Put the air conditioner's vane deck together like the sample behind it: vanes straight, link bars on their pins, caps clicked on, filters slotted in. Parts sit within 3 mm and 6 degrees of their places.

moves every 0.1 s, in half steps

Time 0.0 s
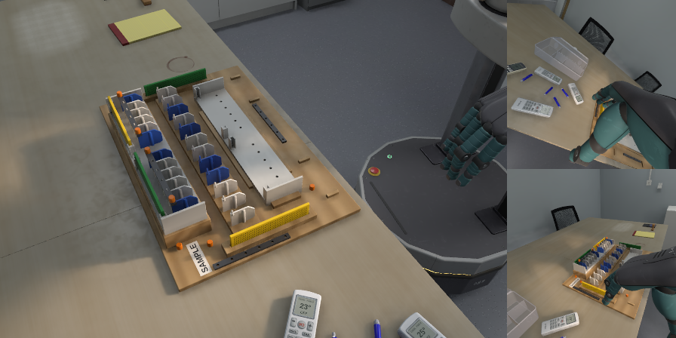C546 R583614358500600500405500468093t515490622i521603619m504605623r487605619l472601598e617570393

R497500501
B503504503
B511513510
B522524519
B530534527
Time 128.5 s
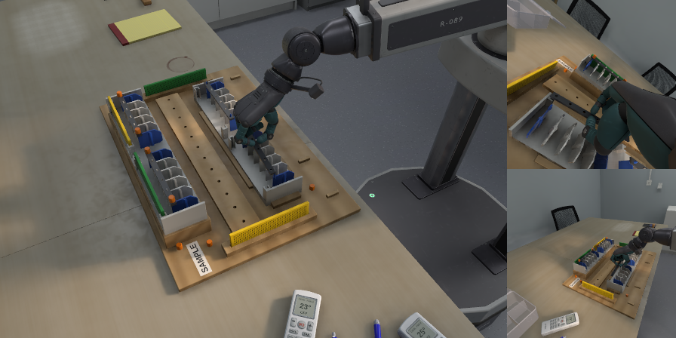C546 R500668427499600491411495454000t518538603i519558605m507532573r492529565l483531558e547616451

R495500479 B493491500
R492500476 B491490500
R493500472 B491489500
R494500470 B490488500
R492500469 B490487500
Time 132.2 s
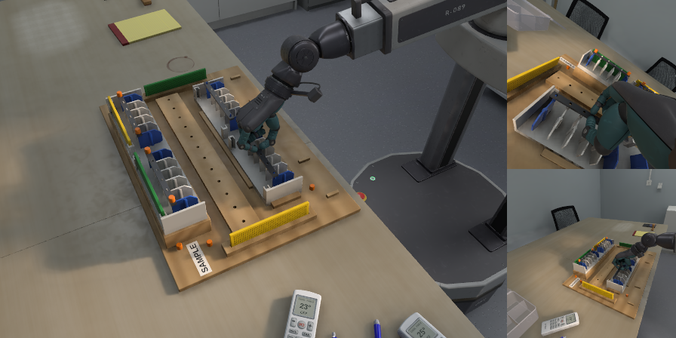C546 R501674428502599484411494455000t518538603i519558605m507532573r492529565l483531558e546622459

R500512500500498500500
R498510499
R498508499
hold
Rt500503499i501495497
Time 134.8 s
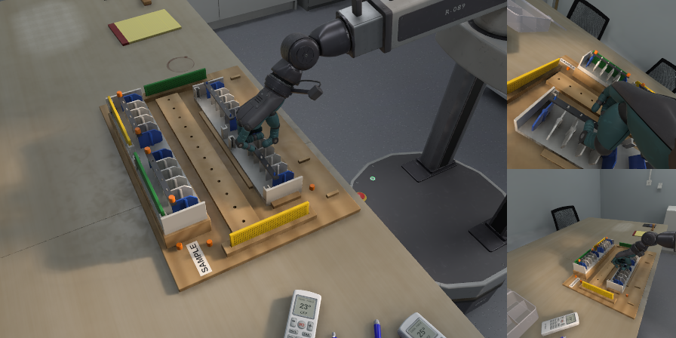C546 R501672428502599484412494454005t518531604i518565605m506536587r492531578l481532571e546621459

R498468499
hold
hold
hold
Rt500499501i500501502
Rt500493507i498509509
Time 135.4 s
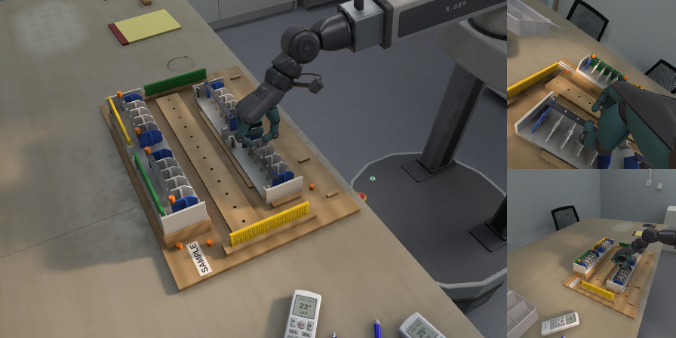C546 R501669428502599484412494454006t518530605i518566607m506536587r492531578l482532571e546618459

Rt500480515i497524514
Rt500469516i498531511
Rt499469509i500525504
Rt499479503i500515499
Rt499489500
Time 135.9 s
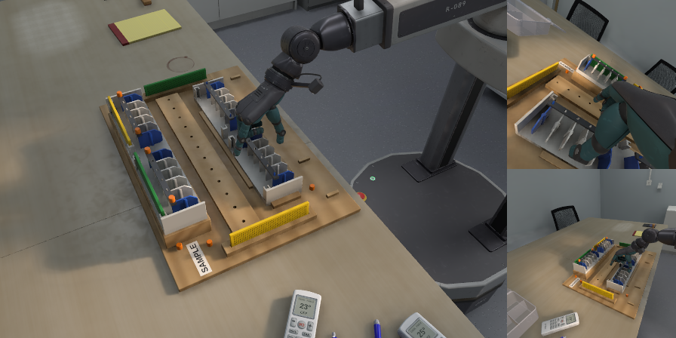C546 R501669428502599484412494454062t517492622i515602619m506536587r492531578l482532571e546618459

Rt498496500i500503499
hold
R505494498501510498500t498504500i500497501
R516486491503524497500t499508500i500494502
R531484484507538498500t500510500i500491503
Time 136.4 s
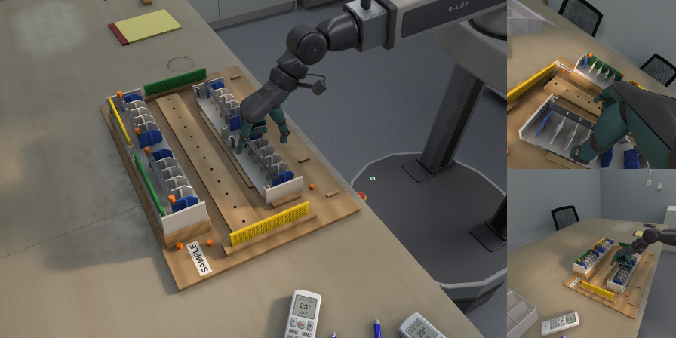C546 R504667427501599485407496464057t515496622i515599620m506536587r492531578l482532571e549616457

R546488479508546496500t500510500i500490503
R554494475508552496500t500510500i500490502
R556496474508554496500t500511500i500490502
R557500472510556497500t500509500i500489501
R557502472510556495500t500507500i500489501
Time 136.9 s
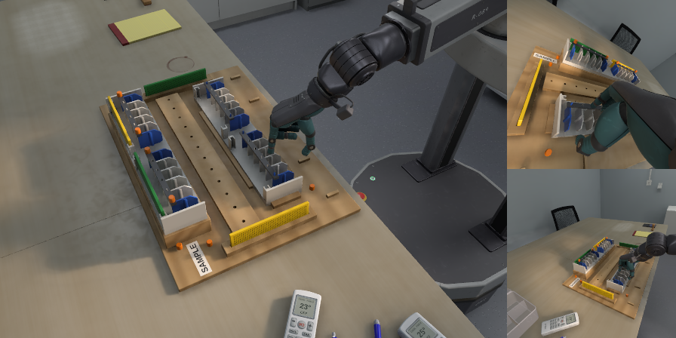C546 R518666420499600493401500512033t515511622i516582623m506536587r492531578l482532571e566613440

R555508471508554495500t500506500i500489500
R550516474508554496500t500505500i500491500
R544528478508548496500t500505500
R537540481506542496500t500507500i500494500
R524550487504528495500t500508500i500494500
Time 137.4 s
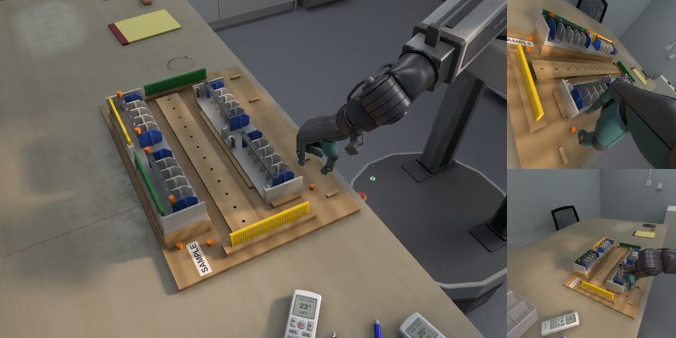C546 R531673415499600499415500552017t515520622i516569623m506536587r492531578l482532571e574617422

R510554495t500508500
R503548499501504498500t500504500
R500538500
R498524499t500505498i500495499m500500499r500500498l501500499
R497510501t500503499i499500500m499500500r499500500l501500500
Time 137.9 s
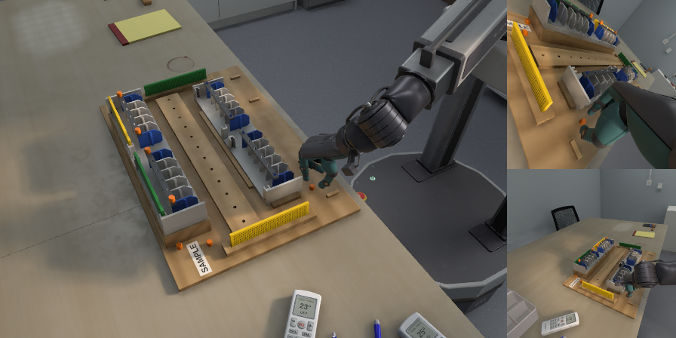C546 R531682414500600499416500555007t515528622i516563622m506536586r492531578l482532570e574626419

Rt500502500m499500500
hold
Ri500501500m501500500
hold
Rr500500499
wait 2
R500502500
R501506498501498498500
R501510498
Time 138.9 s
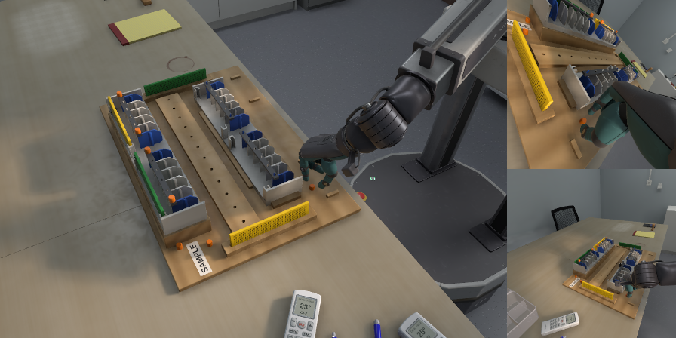C546 R532683414501600500416501554008t515529622i515566623m507536587r491531578l482532571e574627419

R498512499
R497512501
R497512501
R500510500
hold
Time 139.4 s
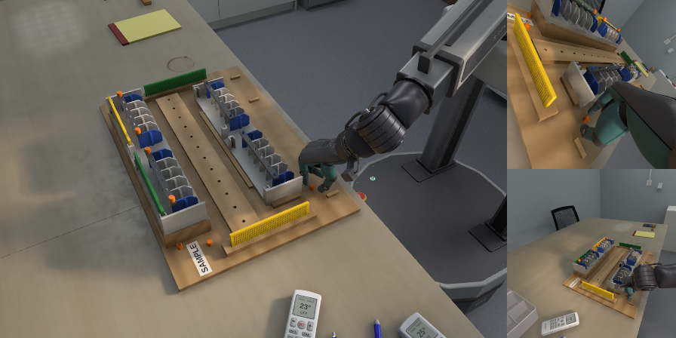C546 R532686414501600500416501554008t515529622i515566623m507536587r491531578l482532571e574629419

R497502501
hold
R497500501
Rt500503500i500498500
Rt500505500i501495499
Rt500505500
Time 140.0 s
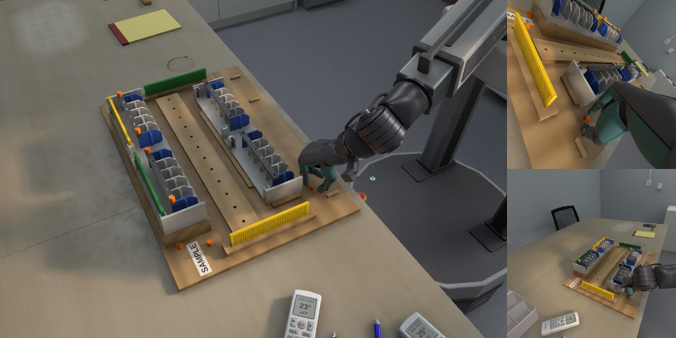C546 R532686414501600500416501554004t515531622i516564622m507536587r491531578l482532571e574629419

Rt500505500i500499500
Rt500504500i500502501
Rt500504500
Rt499504500i500498500
Rt499505500i500496499
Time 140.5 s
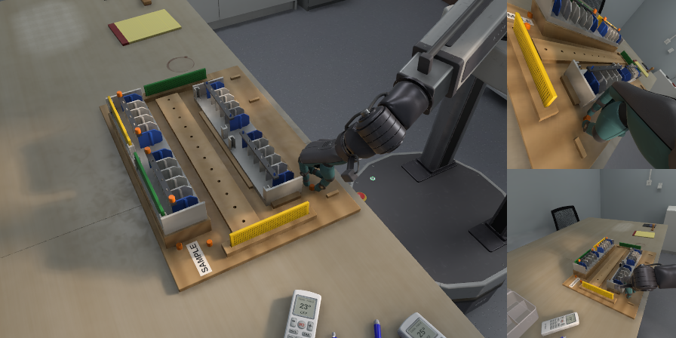C546 R532686414501600500416501554000t515538622i516563622m507536587r491531578l482532571e574629419

Rt500505500i501495499
Rt500504498i500497499l501500500
Rt501507496i501495499m500498496r501499496l501500497
Rl502499496
Rm500498496r500499496
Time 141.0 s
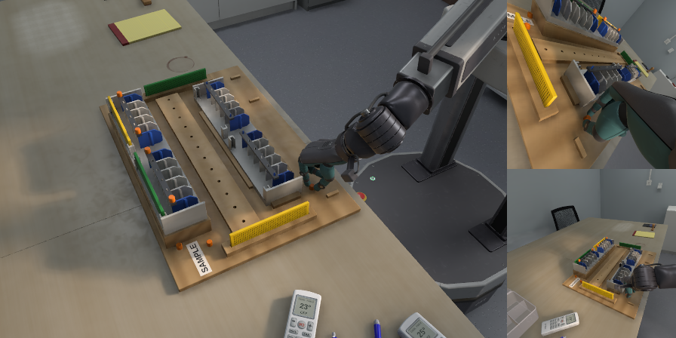C546 R532686414501600500416501554000t515539621i516562622m507535585r492531576l482532568e574629419

Rt500505498m500498496r500499496l501499496
Rm500498496r500499496l501500497
Rm500498496r500499496l501500497
Rm500499496r500499496l501500498
R497494501
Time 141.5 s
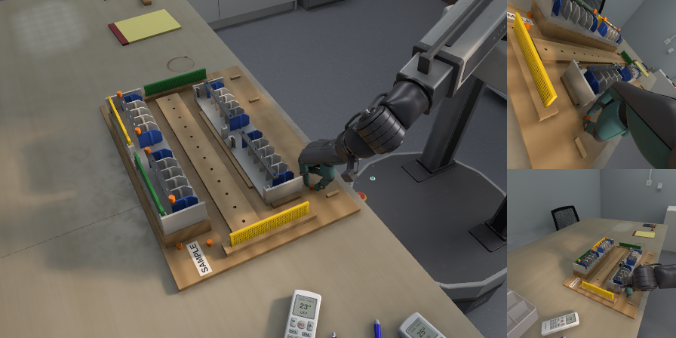C546 R532686414501600500416501554000t515539621i516562622m506533580r492529570l483531562e574629419

R497476501t501505499i500495499m500499496r500500497l501500499
R497454501
R496432500500496500500
R487424500500486500500
R471442498500464500500
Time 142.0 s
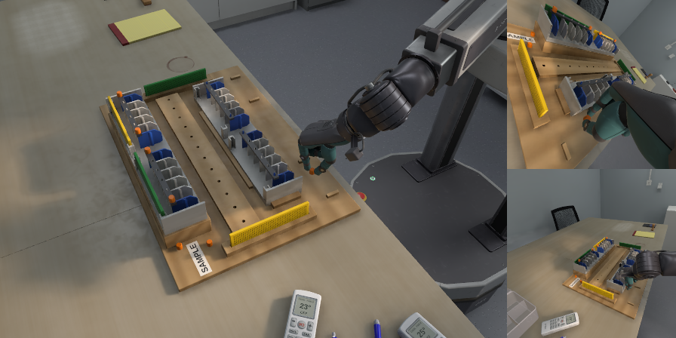C546 R530671414501600500412501548000t516539622i516562622m506533577r492529569l483530561e574619420

R455462496500446500500
R444482496498438499500
R440492495498438499500
R440498495500440500500
R442500496499446502500
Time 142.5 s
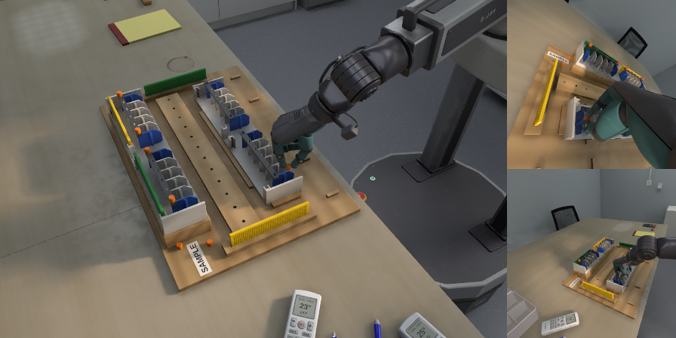C546 R516667412502600501400502495000t516539622i516562622m506533577r492529569l483530561e564614430

R452502497497458501500
R465502498497474501500
R481500499499488502500
R494500500500496500500
hold
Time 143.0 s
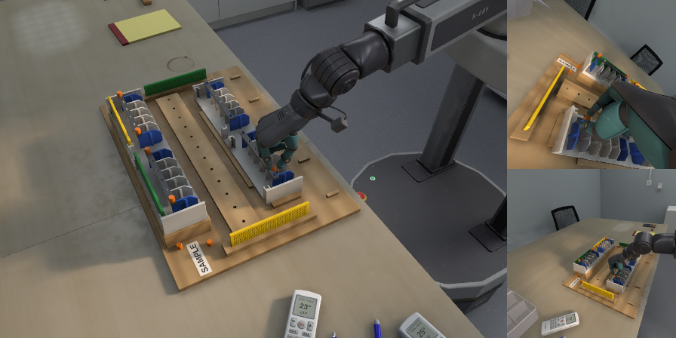C546 R510667412501600500402501479000t516539622i516562622m506533577r492529569l483530561e557614434

hold
R497502501
R497506501
R498510499
R498512499
R498512499
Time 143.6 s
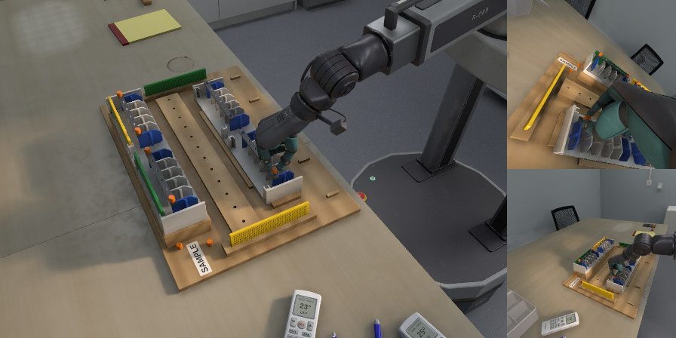C546 R510669412501600500402501479000t516539622i516562622m506533577r492529569l483530561e557615434

R500510500
R500508500t499505498m500500499r499500498
R497506501
hold
hold
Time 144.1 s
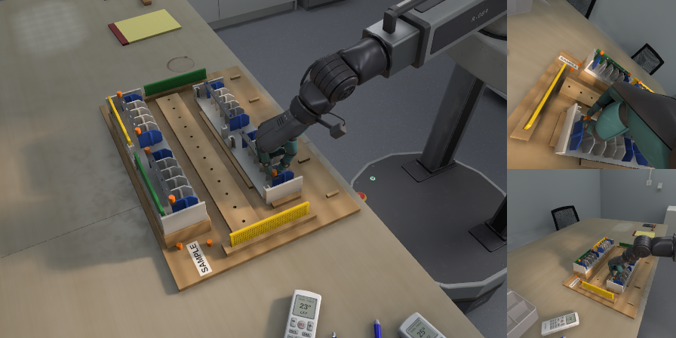C546 R510671412501600500402501479000t515539622i516562622m506533576r492529569l483530561e557617434

hold
Rt500502499i500498499r500500499
Rt500499500i500501500r501500500l501500500
Rr499500500l501500500
Rt500499500r499500500l499500500
Rt500499500i500501500l499500500
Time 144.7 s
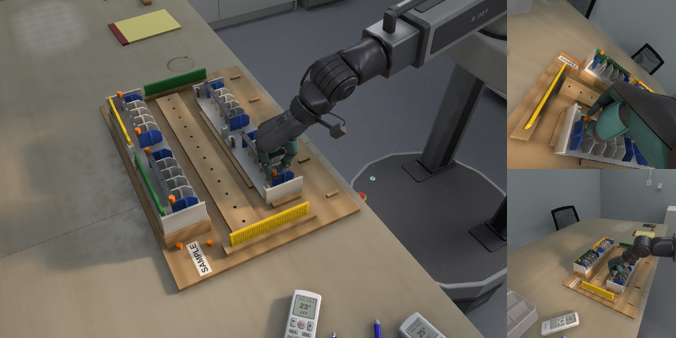C546 R510671412501600500402501479000t514537622i516563622m507533576r491529569l482530561e557617434

Rt500498500i499502500l501500500
Rt500496500i499504501l501500500
R500500500t501494500m500501503r500501502l501501502
Rt501494500m500502505r500501503l500500505
Rm500502505r500501503l501500505
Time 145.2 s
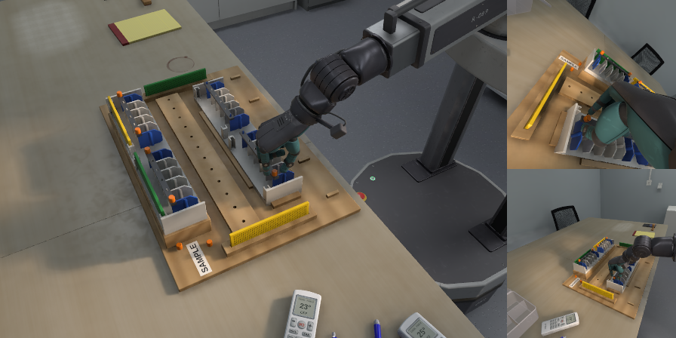C546 R510671412501600500402501479005t515531622i515567623m507534580r491530572l482530564e557617434

Ri500499500m500502504r500501503l500500505
Rm500501503r500501503
Rm500501505r500501503
R499494502496500500500r500501503l500501502
R499484504491500501500r500500502l500501502
R505482504487500501500l500502503
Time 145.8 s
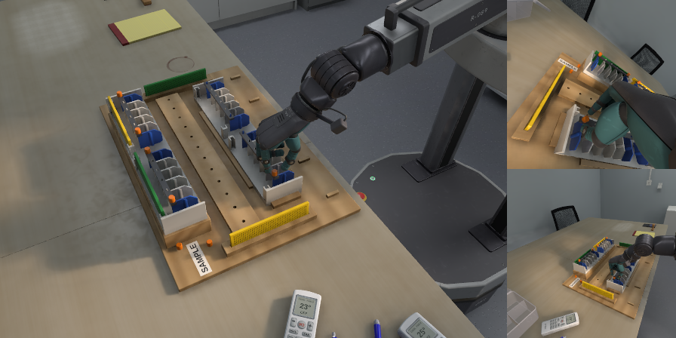C546 R510669412501600496402500479007t515530622i515566623m507536586r492531578l482531569e557616436

R513484505487500501500
R521492508487500501500
R521498508487500501500
R515504506489502500500
R506508502
